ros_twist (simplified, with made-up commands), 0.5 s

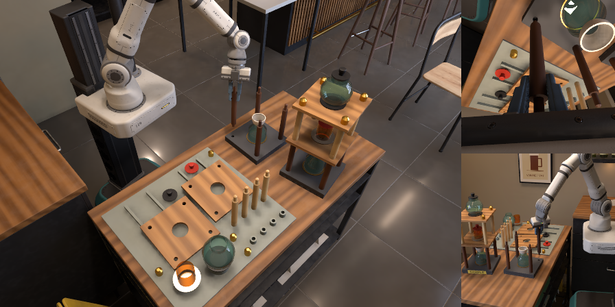R 453 238 235, 20 -35 -91, 87 50 0, 21. Camera 1094 -644 1082, -40 55 -73, 79 61 2

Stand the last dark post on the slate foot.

twist: {linear: {x: 0.012, y: -0.021, z: -0.082}, angular: {x: 0.00, y: 0.00, z: 0.00}}
gripper: {position: 0.000}
